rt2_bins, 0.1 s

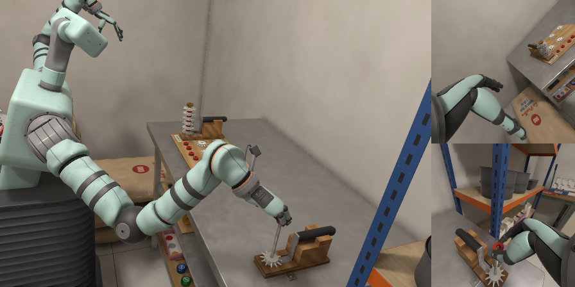R 596 -608 160, 59 15 -79, 24 -97 0, 8, tips 13 24 104, 13 54 106, 6 37 56. L 330 453 374, 0 0 -100, -100 0 0, 81, tips 13 10 103, 18 -89 104, 3 -89 105. Base. Camera 175 -1086 619, 39 82 -43, 92 -38 11

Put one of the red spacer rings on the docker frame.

0 128 128 123 128 128 128 255 128 128 128 128 128 128 128 128 128 128 128 128 128 128 128 0 128 128 128 128 128 128 128 128 128 128 128 128
